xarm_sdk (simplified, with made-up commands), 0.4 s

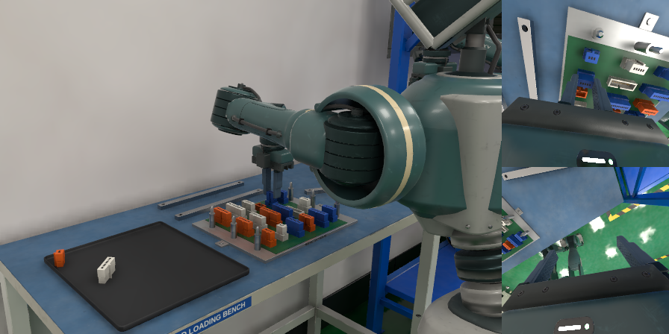R 362 -357 272, 0 0 -100, -12 -99 0, 110. L 549 17 51, 0 -1 -100, -98 -18 0, 27. Base. Camera -439 720 483, 81 -52 -29, -54 -84 1
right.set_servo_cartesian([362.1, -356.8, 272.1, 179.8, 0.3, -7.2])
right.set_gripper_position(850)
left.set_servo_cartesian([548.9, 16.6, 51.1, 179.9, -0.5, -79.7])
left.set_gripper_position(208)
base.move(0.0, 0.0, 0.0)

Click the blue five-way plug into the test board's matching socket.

right.set_servo_cartesian([362.5, -356.6, 271.6, 179.8, 0.3, -7.2])
left.set_servo_cartesian([549.8, 16.8, 34.9, 179.9, -0.3, -79.7])
left.set_gripper_position(0)
